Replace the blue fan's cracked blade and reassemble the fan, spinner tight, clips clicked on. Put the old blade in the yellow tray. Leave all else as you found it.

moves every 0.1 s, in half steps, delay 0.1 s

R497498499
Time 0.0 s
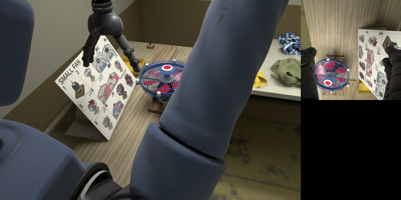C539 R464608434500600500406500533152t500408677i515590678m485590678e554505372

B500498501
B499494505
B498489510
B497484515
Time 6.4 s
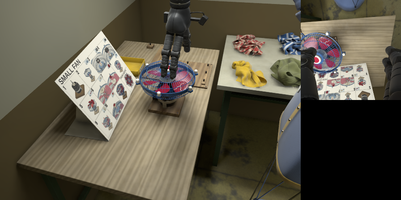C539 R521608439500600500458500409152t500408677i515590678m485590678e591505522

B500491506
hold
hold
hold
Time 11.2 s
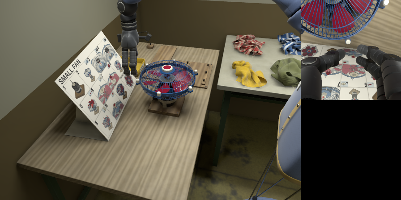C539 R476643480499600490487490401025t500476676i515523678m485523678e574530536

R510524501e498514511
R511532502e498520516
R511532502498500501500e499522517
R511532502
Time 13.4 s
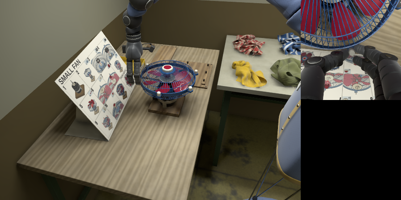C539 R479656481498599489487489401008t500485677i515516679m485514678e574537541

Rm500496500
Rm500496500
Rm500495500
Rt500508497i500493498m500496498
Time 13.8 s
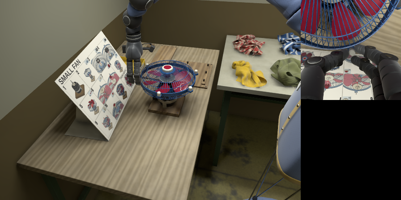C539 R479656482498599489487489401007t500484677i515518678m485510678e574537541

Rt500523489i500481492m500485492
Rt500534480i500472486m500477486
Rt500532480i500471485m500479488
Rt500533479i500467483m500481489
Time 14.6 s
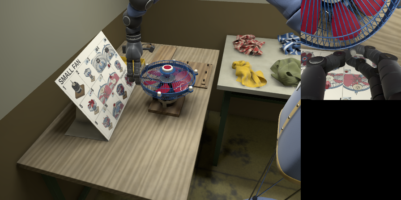C539 R479656482498599489487489401000t500491674i515516678m485499673e574537541

R501492497
R501482497
R501468497
R502464496t500529482
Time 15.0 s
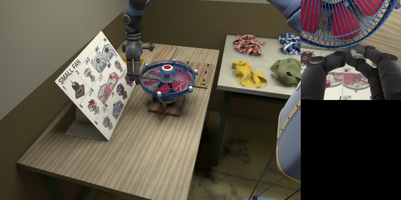C539 R479653482498599489487489401000t500491674i515516678m485499673e574536541

R501468497t500524486i500471486m500487493
R501480497t500520490i500475489m500491496e500490493
Rt500515493i500479491m500495498
Rt500511495i500482492m500497499
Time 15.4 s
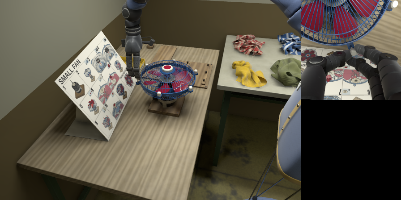C539 R479649481498599489487489401000t500491674i515516678m485500673e575533539

Rt500512495
R501496494
R495488474500498500500
R491482449500494500500t500514494m500496498
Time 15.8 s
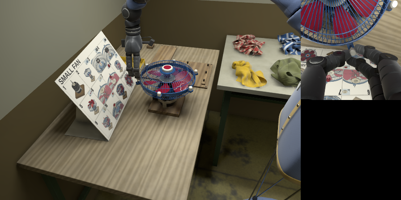C539 R479648480498599489488489401000t500490675i515516678m485500674e575533538

R484490415502490499500
R479508390502486499500e442504435
R479542385500486500500e433520436
R482572395500486500500e430542447
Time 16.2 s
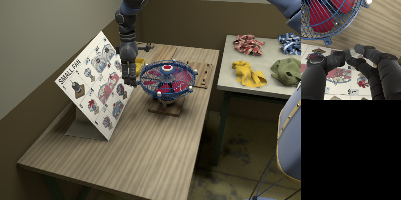C539 R475651460500599490496490401000t500490675i515516678m485500674e564533526

R486596416498488501500t500516492i500480491m500494497e434558460
R488608434498492501500t500520490i500477490m500491496
R492618455498496501500t500523487i500474488m500488494
R499624472t500527485i500471486m500486492e452580493
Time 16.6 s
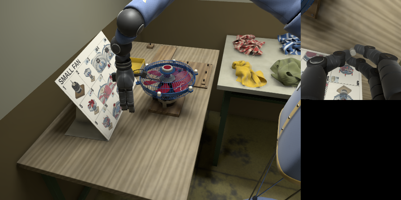C539 R472674445502599490503490401000t500490675i515516678m485499674e550546518

R502608484499498503500t500530482i500468484m500484490
R502586492t500532479i500465481m500481488
R501558494
R503536498t500532479i500464481
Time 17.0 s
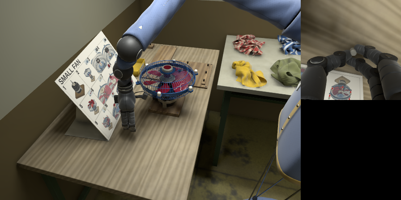C539 R472693443501599490504489401000t500492674i515516678m485498673e544558517

R502514499
Rt500527484i500467484m500485492
Rt500522488i500471486m500488494
Rt500517491i500475488m500492496
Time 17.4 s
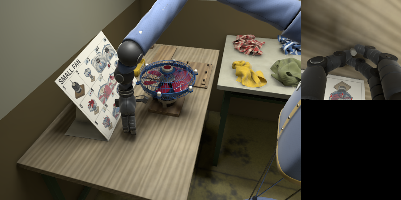C539 R472695443501599489504489401000t500492674i515517678m485499673e544560518

Rt500511495i500482493m500495498
Rt500504498i500494498m500498499
Rt500500499i500501500m500501500
Rt500499500i500502500m500502500
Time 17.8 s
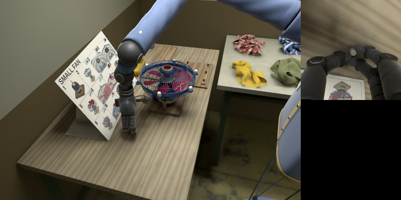C539 R472695443501599489504489401000t500490675i515518679m485499674e544560518

Rt500498500i500502500m500503500
Rt500496500i500503499m500504500
Rt500488501i500509499m500518503
Rt500488502i500509499m500520504
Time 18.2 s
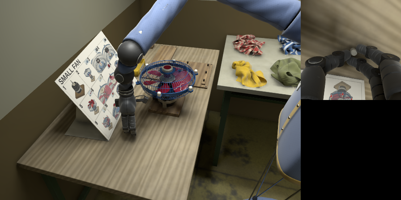C539 R472695443501599489504489401005t500487674i515523678m485505674e544560518

Rt500488502i500505500m500517504
Rt500489502i500498500m500509502
R501498497t500490502i500495500m500505501
R502484499t500490502
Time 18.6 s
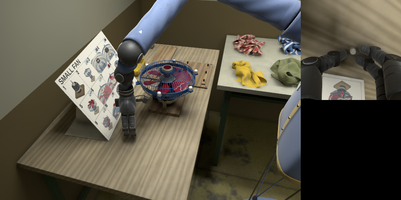C539 R472694443500599490504490401024t500477675i515526678m485522678e544559518

R502462499t500492502e508478497
R504434500t500499501e516460499
R507410500500498500500t500504500e524448501
R509392503e531442504
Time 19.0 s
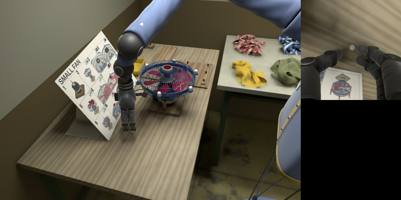C539 R472682444500599489504489401029t500471677i515523678m485523678e548551518

R512380507500498500500e538434504
R521378515502496499500e546430509
R536386522501492497500t500501500e553434516
R549394532499490498500e563436528
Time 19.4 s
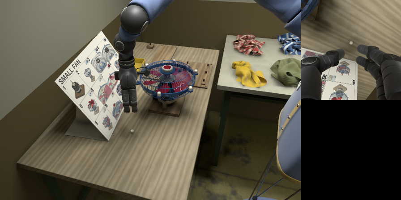C539 R477658447500599490508490401027t500474677i515523678m485523678e559536521

R564404544502488499500
R577418553502484499500
R586432556501482497500
R592448562501482497500e587466558
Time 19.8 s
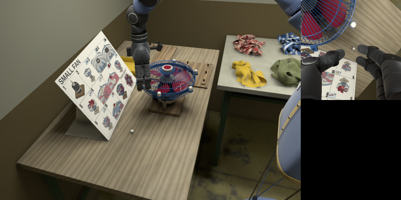C539 R493640458501599490519490402026t500475677i515523678m485523678e576524532

R596460564501482497500e589472557
R600472567501480497500e593480559
R600480567501480497500e591488560
R601490568501480497500e592496562
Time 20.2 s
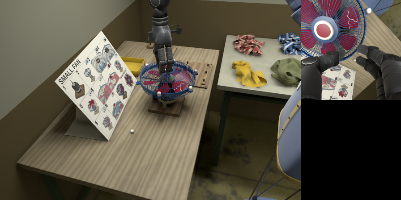C539 R513634472502599490532490406026t500475677i515523678m485523678e597519545

R604496569501480497500e594502561
R601510568501480497500e590510559
R600522567501480497500e586520559
R591542560501482497500e572530556
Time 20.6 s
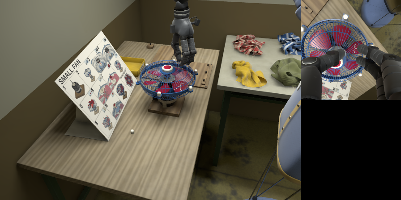C539 R535636487504599490545490411026t500475677i515523678m485523678e617521558

R580554551501484497500e557538551
R557552537501490497500e537534538
R537540521502494499500
R517520508
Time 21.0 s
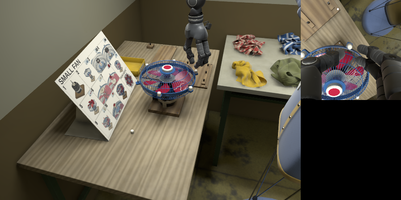C539 R548647496505599490552489416026t500475677i515523678m485523678e627527566

R507504500502498499500
hold
R501498497
R501502497
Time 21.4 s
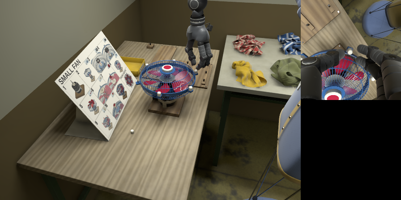C539 R548648496506599491553489416026t500475677i515523678m485523678e627527566

R500516500
R500532500e484538520
R500538500e481554529
R500534500e485546524
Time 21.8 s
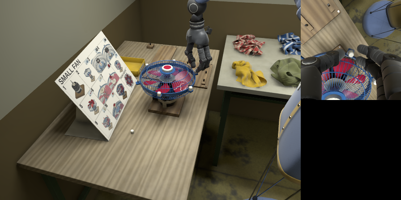C539 R548654497506599491553489416026t500475677i515523678m485523678e623533569

R501518497e494524513
Re499510506
hold
R502498496
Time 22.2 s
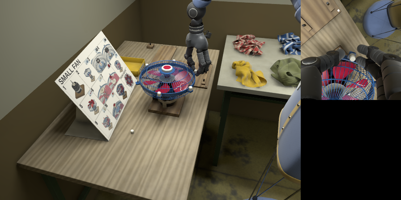C539 R548656497506599491553489416026t500475677i515523678m485523678e622536571

hold
hold
Rt500506500i500495500m500495500
hold
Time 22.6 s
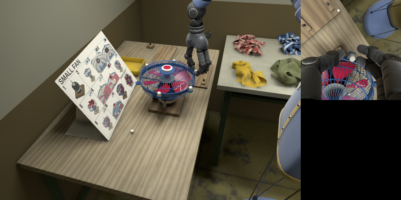C539 R548656497506599491553489416024t500476677i515523678m485523678e622536571

Rt500506500
Rt500506500i500495500m500495500
Rt500506500i500495500m500495500
Rt500506500m500499500
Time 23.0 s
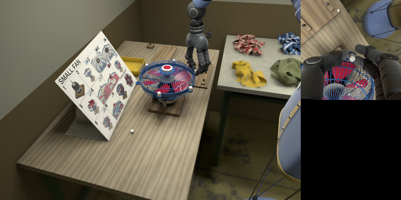C539 R548656497506599491553489416010t500484677i515516678m485518678e622536571

Rt500506500i500495500m500501500
Rt500503500i500495500
Rt500500499i500495500
Ri500495500
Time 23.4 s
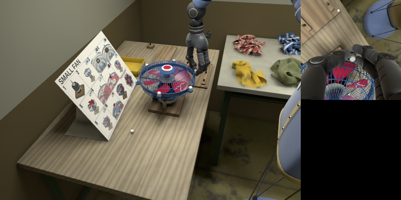C539 R548656497506599491553489416005t500488677i515511678m485519679e622536571

Rt500503499i500500499m500498499
Rt500517493i500490495m500487495
Rt500531483i500480489m500476489
Rt500538475i500473485m500468484
Rt500531480i500481490m500470486
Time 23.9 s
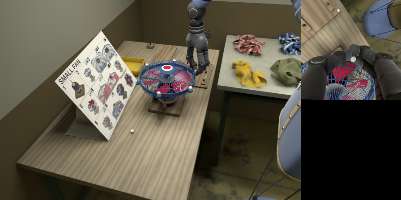C539 R548657497506599491553489416000t500493675i515502674m485518678e622536571

Rt500525485i500487493m500474488
Rt500520489i500492496m500478491
Rt500515493i500496498m500482493
Rt500514493
hold
R501488497
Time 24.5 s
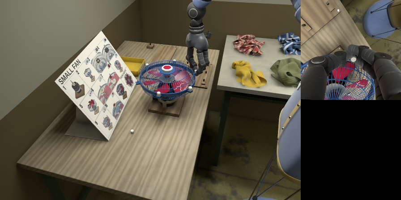C539 R548657497506599491553489416000t500492675i515502674m485518678e622536571

R501476497
R501466497t500517491i500493497m500481492
R501464497t500515492i500495497m500482493
R501472497i500495498
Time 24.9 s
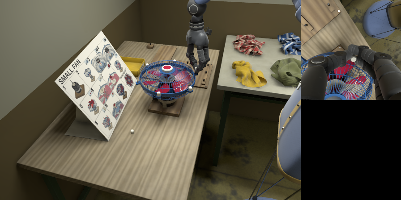C539 R548651497506599491553489416000t500492675i515502674m485519678e625534570

R501486497t500515493
hold
hold
R494480483500492500500
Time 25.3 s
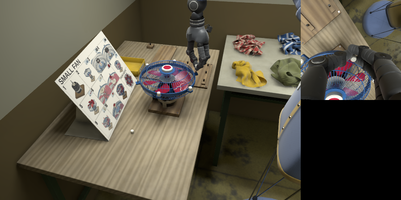C539 R548649497506599491553489416000t500492676i515502675m485519678e625533570

R484460465501482502500e483470473
R469446441503470501500e463450453
R458446420503458501500e441448438
R448464400501446502500e419456429
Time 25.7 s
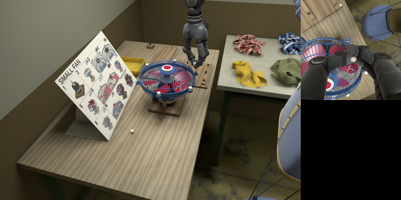C539 R542640486507600494570491429000t500492676i515502675m485519678e616524560

R442486392501440502500t500519490i500491496m500479491e404464421
R441500390501438502500t500522487i500488494m500475489e398472416
R441504390498438501500t500526484i500486492m500472487e401480412
R441516390498438501500t500529482i500483491m500470486e402488411
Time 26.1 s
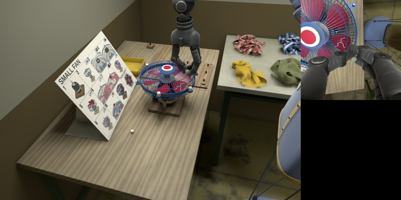C539 R529639464509600498594491466000t500493675i515501674m485519678e595516540

R445530393498440501500t500532480i500481489m500467484e401500409
R447544396500442500500t500533478i500480488m500465482e401510409
R450554404500446500500e407518410
R459578422498456501500e411536429
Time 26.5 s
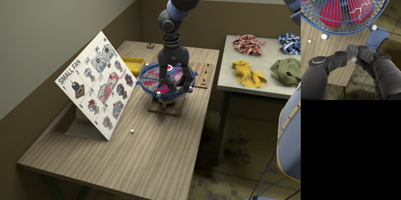C539 R518648442510599502599490509000t500494675i515501674m485519678e573516518

R469598444498468501500e418552450
R478612459498476501500e420564461
R482614464498480501500e427570464
R484618465498482501500e430574464
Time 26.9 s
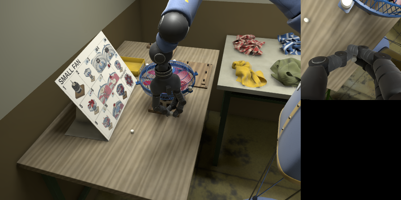C539 R512670432511599504595489529000t500494675i515501674m485519678e556528507

R487612468498484501500e435576468
R490596478499488503500e447566477
R496574491499494503500e464552488
R499550498
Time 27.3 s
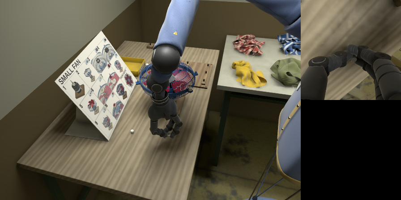C539 R509691427511599505592488538000t500494675i515501674m485519678e545541500

R500530500
R502514499t500530481i500482490m500466483
Rt500526485i500486492m500469486
Rt500521489i500489494m500473488
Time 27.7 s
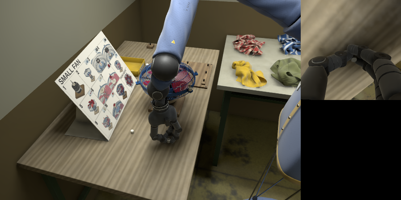C539 R509695427510599504592489538000t500494675i515501674m485519678e543544500

Rt500516493i500493497m500477491
Rt500512494i500494497m500482493
Rt500505498i500498499m500494498
Rt500500499i500500499m500501500
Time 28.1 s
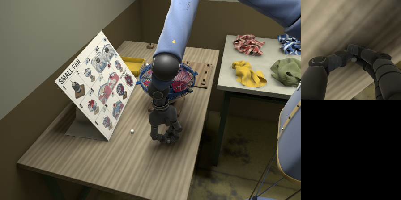C539 R509695427510599504592489538000t500493675i515502675m485520679e543544500

Rt500498500i500501500m500501500
Rt500497500i500502500m500502500
Rt500495500i500504500m500502499
Rt500485501i500516502m500509499
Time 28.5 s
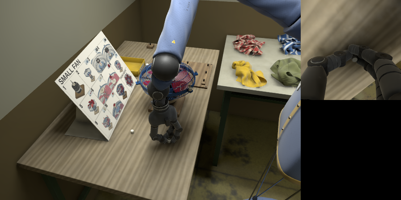C539 R509695427510599504592490538000t500492674i515503674m485523679e543544500

Rt500485502i500518503m500510499
Rt500484503i500515503m500505500
Rt500487503i500508502m500498500
R499500498t500487503i500504501m500494500
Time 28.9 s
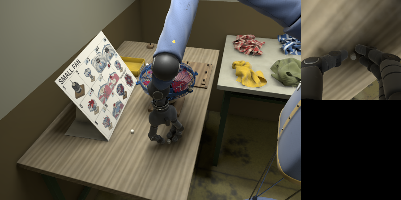C539 R509695427510599504592490538023t500480675i515521677m485530678e543544501

R499486498t500488503m500493500
R500464500t500489503
R499438506500508500500t500498501
R497414514500518500500t500504500m500499500e537454524
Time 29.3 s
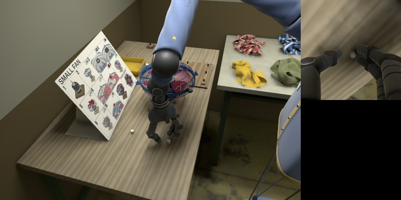C539 R509688428510599504593490536032t500469678i515523678m485524678e546540502

R495398525500528500500t500506499e549446532
R493388530500536500500
R491384534500540500500
R489386535500544500500
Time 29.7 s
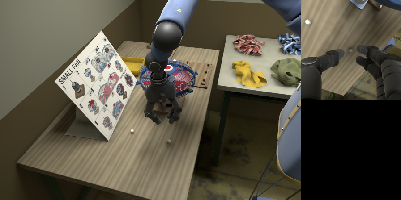C539 R507665435509600501599491512026t500474677i515523678m485523678e559528511

R487398542502552499500e552464540
R483416551502560499500e547478544
R481450560501570497500e534504557
R483484563501572497500e523526561
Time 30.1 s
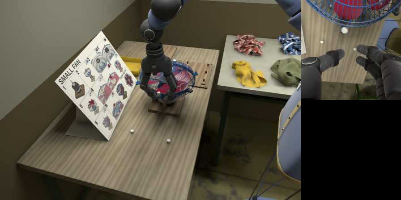C539 R504648445509600497594491469026t500474677i515523678m485523678e569523522

R486502552501560497500e514528551
R492504536501542497500
R496500517502522499500
hold
